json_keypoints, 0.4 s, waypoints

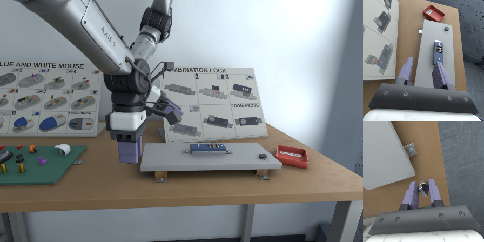R 130 -115 73, 0 0 -100, 54 -84 0, 25. L 113 70 133, 61 55 -57, 67 -74 0, 46. Base. Camera 480 -409 275, -56 78 -26, 81 59 3
{"right": {"points": [129.9, -115.6, 193.4, 117.5, -96.1, 73.5, 142.1, -134.2, 73.3]}, "left": {"points": [39.8, 3.7, 201.4, 134.8, 45.4, 132.7, 90.6, 94.4, 132.9]}, "base": [0.0, 0.0, 0.000]}

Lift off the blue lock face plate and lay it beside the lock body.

{"right": {"points": [115.3, -155.9, 168.6, 111.3, -146.3, 48.6, 119.3, -164.6, 48.5]}, "left": {"points": [141.3, 13.7, 169.8, 236.6, 54.4, 101.0, 192.8, 103.8, 101.2]}, "base": [-0.1, -0.1, 0.000]}
